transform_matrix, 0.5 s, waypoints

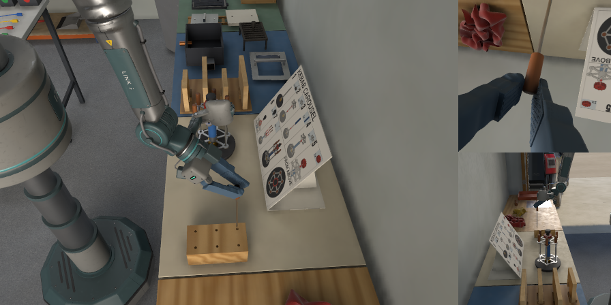R 520 -482 274, 59 -50 -63, 66 75 2, 14. Base. Camera 281 -894 944, 29 59 -75, 90 -44 1
matrix: -0.465 0.657 0.593 0.520 0.424 0.754 -0.502 -0.482 -0.777 0.018 -0.630 0.274; gripper: 0.014
base: 0.000 0.000 0.000

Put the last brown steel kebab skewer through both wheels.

matrix: -0.507 0.583 0.635 0.545 0.379 0.812 -0.443 -0.321 -0.774 0.016 -0.633 0.354; gripper: 0.000
